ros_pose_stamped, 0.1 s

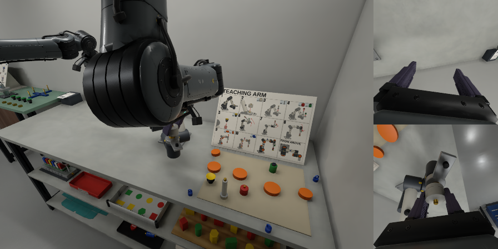R 191 -153 230, 10 42 -90, -97 25 1, 43. L 329 336 323, 30 27 -91, 12 94 32, 94. Base. Camera -300 -473 585, 76 40 -51, 44 -90 -5
right_pose: {position: {x: 0.1910, y: -0.1527, z: 0.2303}, orientation: {x: -0.595, y: 0.772, z: 0.140, w: 0.171}}
right_gripper: {position: 0.0427}
left_pose: {position: {x: 0.3288, y: 0.3358, z: 0.3227}, orientation: {x: 0.082, y: 0.975, z: 0.151, w: 0.141}}
left_gripper: {position: 0.0940}
base: {forward: 0.0000, left: 0.0000, turn_left: 0.000}

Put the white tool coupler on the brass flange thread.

right_pose: {position: {x: 0.1909, y: -0.1528, z: 0.2292}, orientation: {x: -0.595, y: 0.771, z: 0.142, w: 0.176}}
right_gripper: {position: 0.0327}
base: {forward: 0.0001, left: 0.0000, turn_left: 0.000}
